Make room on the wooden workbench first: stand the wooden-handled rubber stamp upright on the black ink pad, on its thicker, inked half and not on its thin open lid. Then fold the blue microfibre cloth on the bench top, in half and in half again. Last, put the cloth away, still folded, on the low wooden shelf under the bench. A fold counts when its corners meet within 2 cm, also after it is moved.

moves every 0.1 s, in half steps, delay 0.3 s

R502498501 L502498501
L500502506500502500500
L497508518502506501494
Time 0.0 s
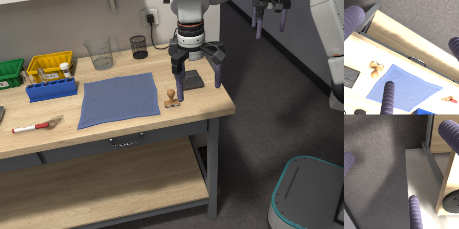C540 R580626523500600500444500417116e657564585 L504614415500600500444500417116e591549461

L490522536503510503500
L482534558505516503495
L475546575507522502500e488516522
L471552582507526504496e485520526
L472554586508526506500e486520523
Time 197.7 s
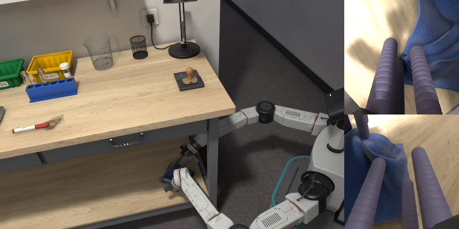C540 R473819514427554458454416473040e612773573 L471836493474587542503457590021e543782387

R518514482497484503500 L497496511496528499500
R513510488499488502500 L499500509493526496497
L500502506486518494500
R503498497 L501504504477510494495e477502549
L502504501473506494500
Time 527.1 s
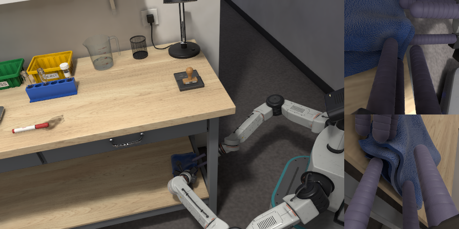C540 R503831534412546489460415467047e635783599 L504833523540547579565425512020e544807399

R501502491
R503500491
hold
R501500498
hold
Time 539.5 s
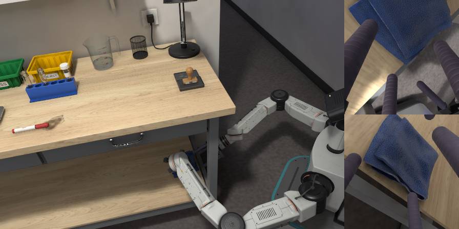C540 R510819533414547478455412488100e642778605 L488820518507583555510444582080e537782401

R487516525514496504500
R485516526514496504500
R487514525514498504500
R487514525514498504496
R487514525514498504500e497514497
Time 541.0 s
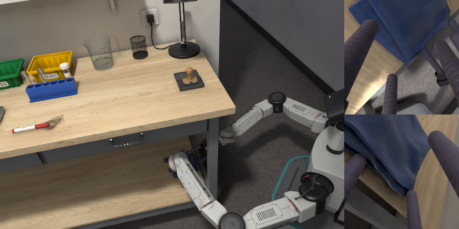C540 R499829545412546485461414467089e638780602 L488820518507583555510444582080e537782401

hold
hold
hold
R502496501498506499500
R505496503498510499497
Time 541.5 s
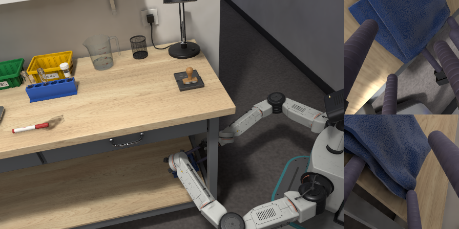C540 R498829544412545485461414467089e637780601 L488820518507583555510444582080e537782401

R506492505498514501500
R506490506498518501500
R505490503504512501500
R503488497513504502504
R499488496511496503500
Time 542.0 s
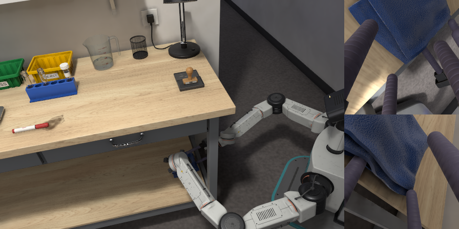C540 R498829545411546492458414472086e637781601 L488820518507583555510444582080e537782401

R494492495507492502500
R493496496502492501500
R493496496500492500500
R496496499500494500500
hold
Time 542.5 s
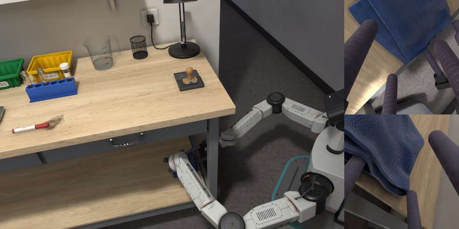C540 R498827545411545495459415466090e636779601 L488820518507583555510444582080e537782401

R502498499
hold
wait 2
R499500498502498501500
R499500496505494503500
R498500494509490503500
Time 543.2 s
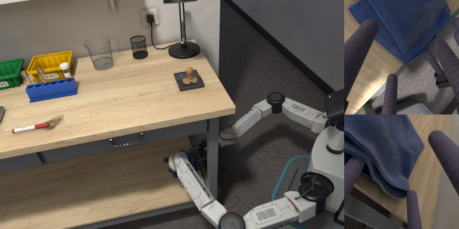C540 R497826544411545492461415465090e636778600 L488820518507583555510444582080e537782401

R498500494511488503497
R499504496504492501500
R501506502493500498494
R501510504482504495500
R502512506477504494500e507520504
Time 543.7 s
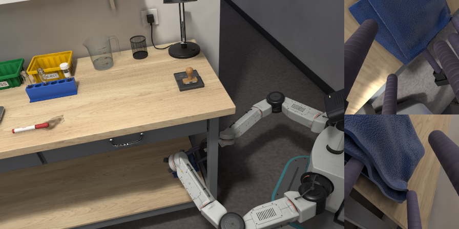C540 R496827543411544488465417456090e635777600 L488820518507583555510444582080e537782401

R502512506477506494500e504524501
R503512503479506494500e504520501 Le499504504
R503512503479506494500
R503512503479506494497
R503512503486506494500
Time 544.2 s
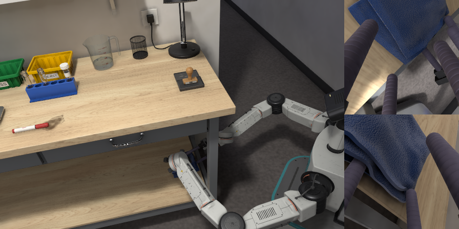C540 R497830544412546484460413472084e636781601 L488820518507583556510444582080e537781401

R503510503491504497500
hold
hold
hold
hold
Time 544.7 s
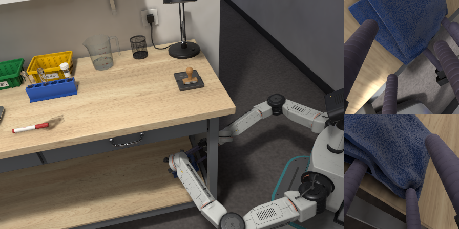C540 R497831545413546482456411486080e638783601 L488820517507583556510444582080e537782401

hold
R502508499
R502506499501502498506
R502504501
R501504504499504498510
R502504508
R502504508498504499506
R500504508
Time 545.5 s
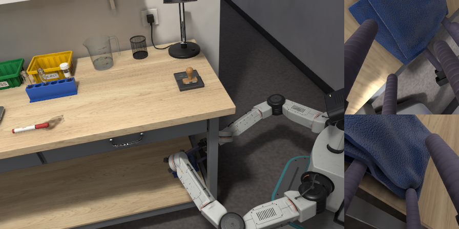C540 R497831545413546483456412485085e637783601 L488820518507583556510444582080e537782401

R500506506499504498500
hold
hold
hold
hold
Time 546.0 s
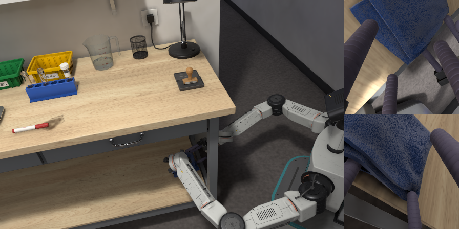C540 R496831546413546485455411487095e638784601 L488820518507583556510444582080e537782401

R501504504499500498504
R501502504499500498509
hold
R501504502500500500504
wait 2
R500504500499502498500
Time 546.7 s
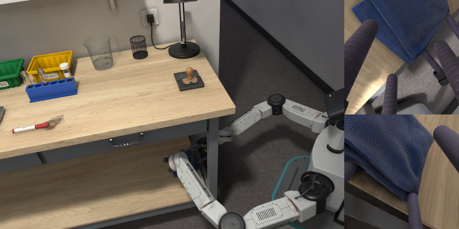C540 R496830547413547485455412487103e637783601 L488820518507583556510444582080e537782401

hold
hold
hold
R500504500500498500504
R500502500498498501507
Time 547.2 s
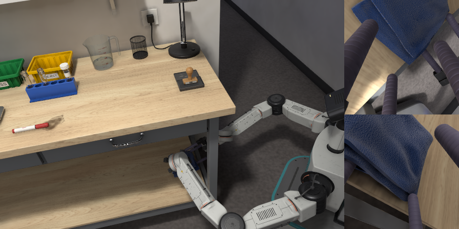C540 R496830547413547486455412488106e637783601 L488820517507583556510444582080e537782401

hold
R500502500499500498508
hold
hold
R500502500
hold
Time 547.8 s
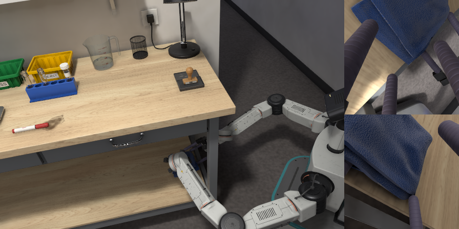C540 R496830547413547484455412488115e637782601 L488820518507583555510444582080e537782401

hold
R502500501501502502500
R505496503501504502500
R508494506
R511494507502502499500
R512494511
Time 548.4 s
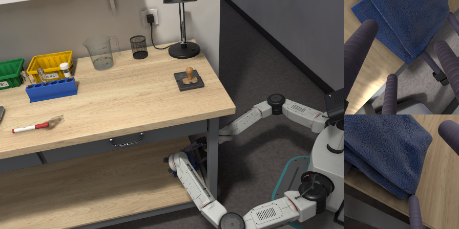C540 R496830547413546485455412489116e637782601 L488820518507583555510444582080e537782401

R514494512
R514494512
R516494510500498500496
R517492501
R517488493500498500493
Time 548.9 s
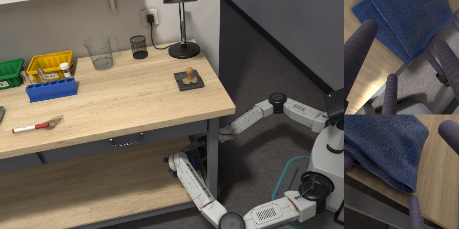C540 R499829550413547486454412489116e640782603 L488820518507583556510444582080e537782401

R517484480500498500500
R514484471498498501500e500502500
R514482464498496501500e500502500
R515484466498496499495e500500500
R515480466498496499500
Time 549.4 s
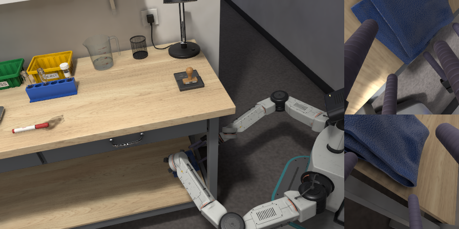C540 R503826548413547485454412488109e643780605 L488820518507583556510444582080e537782401

R515484466498496501500
R515484466498496501500
R513484469498496499496
R512482471
R510486478498498501500
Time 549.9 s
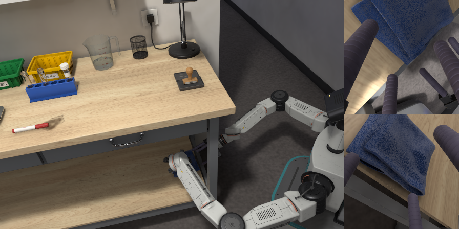C540 R507822538414547481455412488104e643779605 L488820518507583556510444582080e537782401

hold
R503498497
hold
hold
R497500505504500501500
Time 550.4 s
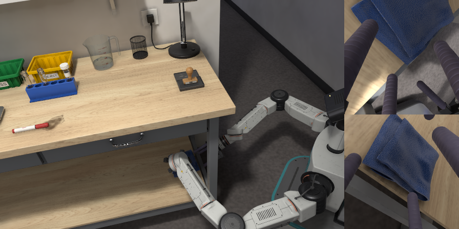C540 R509819533414547478455412489100e642778605 L488820518507583555510444582080e537782401

R497504509509500501496
R495510516516502504500
R491514524521502506496
R487516525525502507500
R487518527525502507497
R489516526525502507500
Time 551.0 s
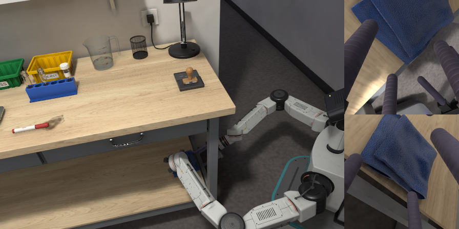C540 R509821535414547482456412483096e641777605 L488820518507583555510444582080e537782401

R491516524525502505500
R490510516518504505500
R490508509509504503500e489516491
R488508502504504501500
R489506499502504499500
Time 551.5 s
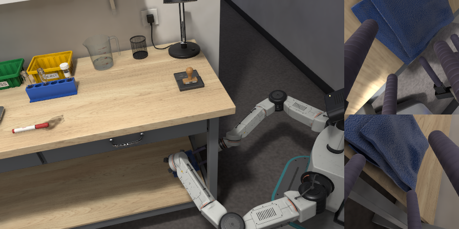C540 R505826542411545494460416463090e639777603 L488820518507583555510444582080e537782401

R491502499500506500500
R492498500500508500500
R491498499501506502500
R494498500501506502500
hold
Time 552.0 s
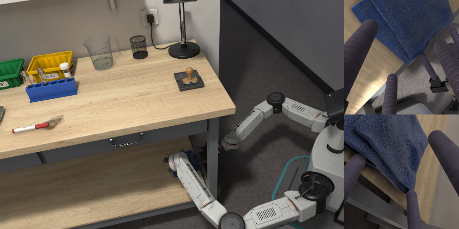C540 R502828543410544500459418461090e636779600 L488820518507583555510444582080e537782401

hold
R500498500
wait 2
R500498500496500499500
R501498502489498499495
R501498504480498498500
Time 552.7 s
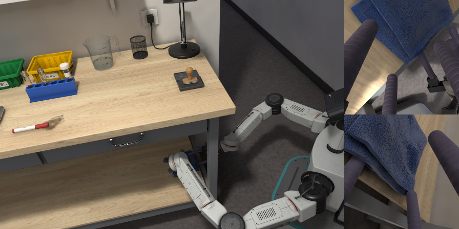C540 R500828542410544504458417462090e634779599 L488820518507583556510444582080e537782401

R502498506474498496493
R500500506469498495500
R497504505472500496500
R496504501480496498500
R496504499487492498500
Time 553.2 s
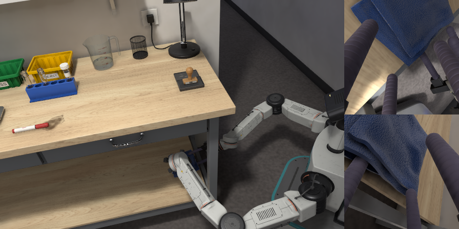C540 R500828543411546497457414473083e636781600 L488820518507583556510444582080e537782401

R494500500494490500500
R495498497498490501500
hold
R499498498500498500500
hold
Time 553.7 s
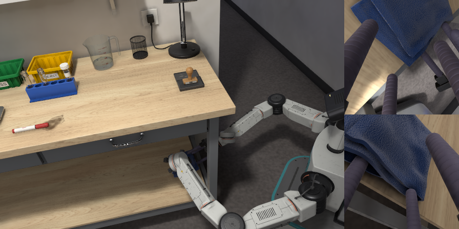C540 R499830543413547485455412486083e638782602 L488820518507583555510444582080e537782401

hold
R502494501500504500500
R502492501500508500500e497514497
R502490501502514501500
R502490501502518501503
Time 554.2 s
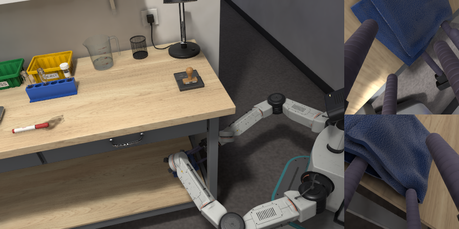C540 R498830543414547482455412485083e638782602 L488820518507583555510444582080e537782401

R500484500502516501500
R500484500502512501505
R499482498502512501500
R499482498502512499500
R499484498502512499500
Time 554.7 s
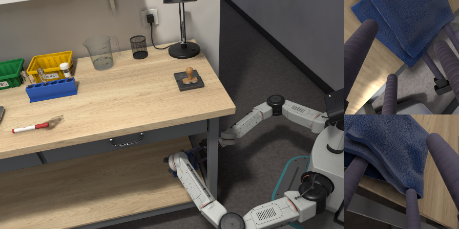C540 R499828543412547494454412489084e636784600 L488820517507583556510444582080e537782401

R500488500502510499500
hold
hold
hold
hold
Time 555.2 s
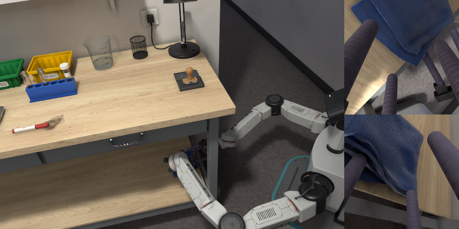C540 R498824543412547504453412492088e633781598 L488820518507583555510444582080e537782401

hold
hold
R502502499498498501500
R502506501498494501500
R503510503498492501500
R503512503498492501497
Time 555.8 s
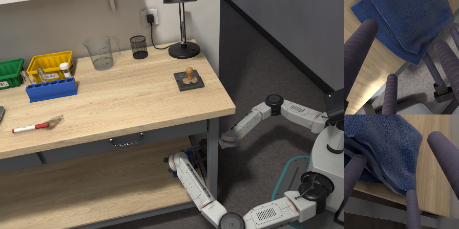C540 R498824543412547504453412492088e633781598 L488820518507583556510444582080e537782401

R504512501498492501500
R505512503498490501500
R504512501500490500500
R502510501500490500500
R502506499500490500500
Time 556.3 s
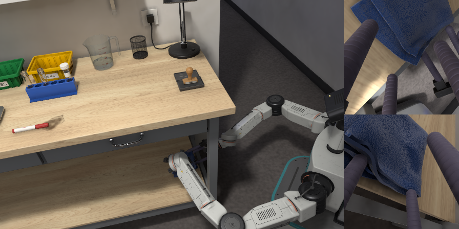C540 R499827543412547497454412490085e636783600 L488820518507583556510444582080e537782401

R499504498500488500500e505506503
R497502497502484501497
R495502497501484502500
R498502499498490501500
R500506500496496499500
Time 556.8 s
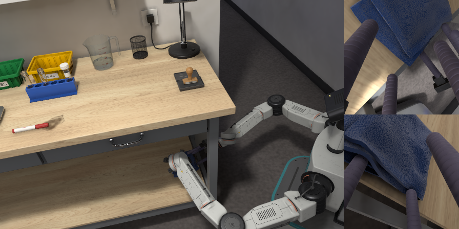C540 R499830543413547487455412485085e638784601 L488820518507583556510444582080e537782401

R500506500495498497500
R500506500495500497500
hold
R502502499498500501500
hold
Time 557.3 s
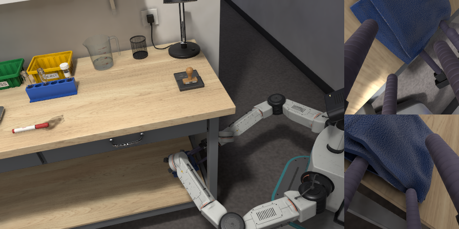C540 R498831543414547480455412484081e638783602 L488820518507583556510444582080e537782401

hold
R500502500500500500505
R500502500500500500509
hold
R499502498499500498505
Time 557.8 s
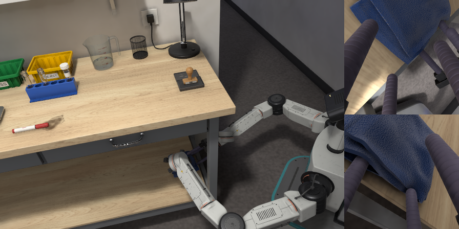C540 R498832543414546480456411486081e638783602 L488820518507583556510444582080e537782401

hold
hold
hold
hold
R501502498
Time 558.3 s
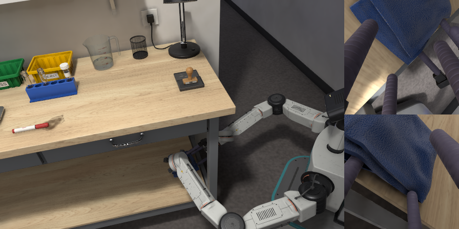C540 R498831543414547479455412487093e638783602 L488820518507583556510444582080e537782401

hold
hold
R499502498500500500504
R499502498500500500508
R499500498
R499500498500500500510
hold
R501502498
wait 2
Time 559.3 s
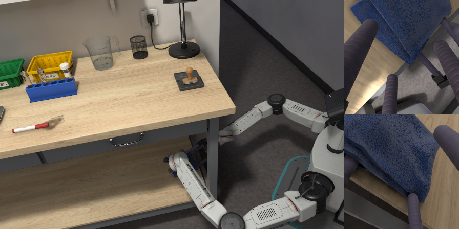C540 R498830543414546479455411487104e638783602 L488820518507583556510444582080e537782401

hold
hold
R501502498500502500505
R501500496
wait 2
R502500499502500499500
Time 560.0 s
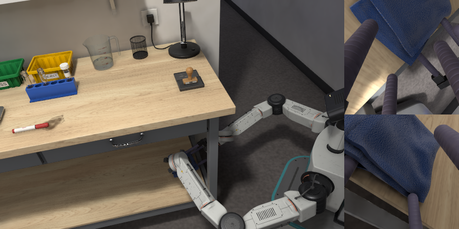C540 R498830543414546480455411488105e638783602 L488820518507583556510444582080e537782401

R504496501502502499500
R507494504
R511492507502504501500
R515490508
R517492509502502501500
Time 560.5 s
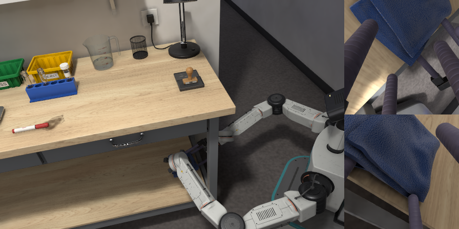C540 R498830543414547481455412488109e638783602 L488820518507583556510444582080e537782401

R518490511
R520490504502500499497
R520484490500500500500
R518480476498498499494
R516476470
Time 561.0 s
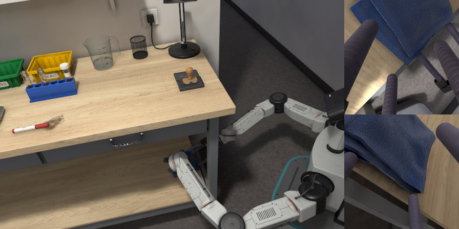C540 R502828545413547483455412487110e641782604 L488820518507583556510444582080e537782401

R515474468498498499500e498498499
R515476466496496499500
R516478470496496499496
R515480473
R510484478498498501500
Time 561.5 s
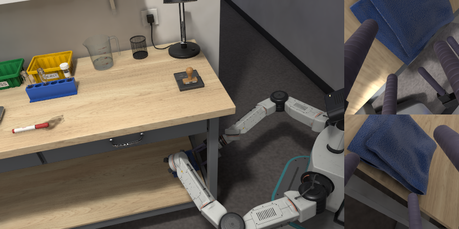C540 R507823538414547481454412488104e642780605 L488820517507583555510444582080e537782401

R507488488
R503494497
hold
hold
R494502500501502498490 L501500504502498501500
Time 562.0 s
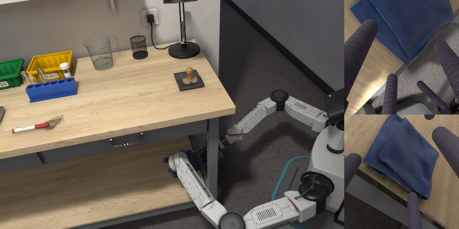C540 R510819533414547478455412489100e642778605 L488820518507583556510444582080e537782401

R485506500500506494464 L502502506508496500504
R475512501501510489500 L503508510515490500500
R468518504504514484460 L505512515521486502508
R464518505503516482466 L506516521527484500500
R464518505504516484477 L504514522531482499503
R471520501503510489500 L504514520530482501500
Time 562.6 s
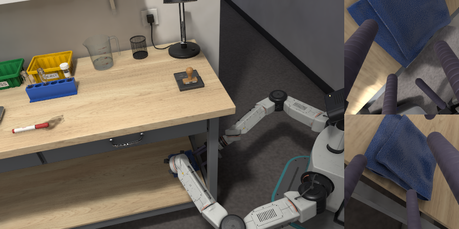C540 R506821533416551482450414490072e638776602 L488821519505580560507439579081e538784399

R478516496501506496500 L503514518528484502500
R484516496 L502512514521488500500
R488514495500500500500 L502512508513492500500
L503512503506496500500
L502514501
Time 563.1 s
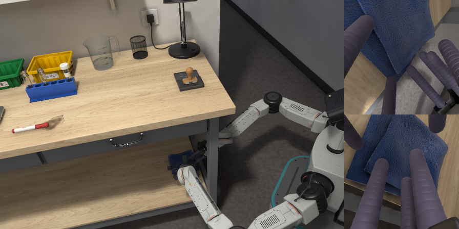C540 R497827533421561492439421494033e627773593 L489826524493561579496421561091e543791389

R500498500 L500512500
R500498500 L500510500e501514504
L500508500
L502508501
L502504501500500500500
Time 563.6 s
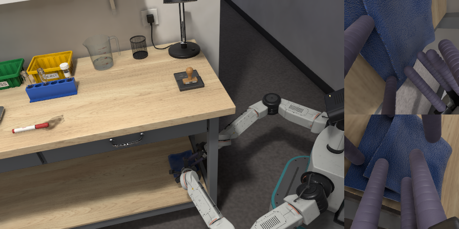C540 R495829533421561492439421494033e626774592 L489830525490556582493417556091e544793388

L502504499
hold
hold
R500502500
R500506500
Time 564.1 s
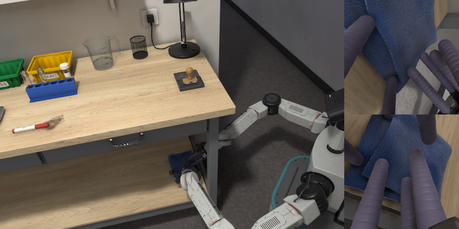C540 R495829533421561492439421494033e626774592 L489831525490556582494417555091e544794388

R502510499
R502510499
R500512500
R500512500
R502510501
R502508501
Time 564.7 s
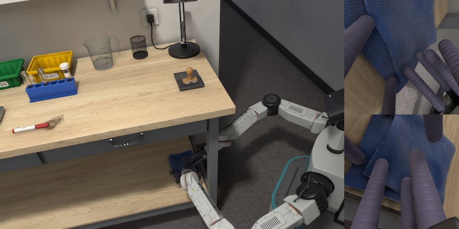C540 R496831533421561493439421494033e626775592 L489831525490556582494417555091e544794388

R500506500
R500504500499500498494
R501506504
R502506506500500500489
R502506508
